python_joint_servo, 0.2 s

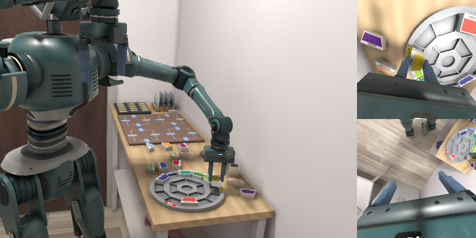R joints 137 33 -97 106 -47 98 -107, 336 -105 503, 0 0 -100, 0 100 0, 110. L joints 60 63 -85 90 -104 69 -25, 441 375 64, 0 -1 -100, -82 -58 0, 33. Torso joints 487. Base. Camera 940 -722 683, -50 81 -32, 83 55 7
right.servo_j([2.395, 0.583, -1.700, 1.847, -0.821, 1.705, -1.870])
right.gripper.move(0.110)
left.servo_j([1.051, 1.099, -1.478, 1.577, -1.812, 1.197, -0.442])
left.gripper.move(0.033)
torso.move(0.487)
base.move(0.000, 0.000, 0.000)

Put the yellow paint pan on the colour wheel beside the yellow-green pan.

left.servo_j([1.044, 1.095, -1.480, 1.573, -1.816, 1.188, -0.438])
left.gripper.move(0.028)
